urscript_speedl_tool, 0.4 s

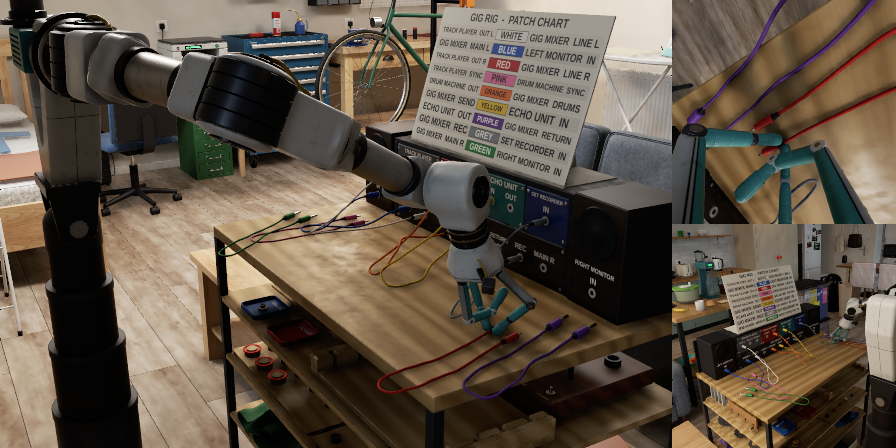R 243 581 1144, 25 94 22, -89 13 44, 28, tips 0 -10 174, -38 -21 122, -6 5 172. Base. Camera 569, -1 31 95, 100 2 0

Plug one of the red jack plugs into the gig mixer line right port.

speedl(in_tool([-0.034, 0.013, -0.171, 0.00, 0.00, 0.02]), a=5)
rq_move(236)
set_thumb([0.000, 0.000, 0.000])
set_index([0.000, 0.000, 0.000])
set_middle([0.000, 0.000, 0.000])
set_base([0.000, 0.000, 0.000])
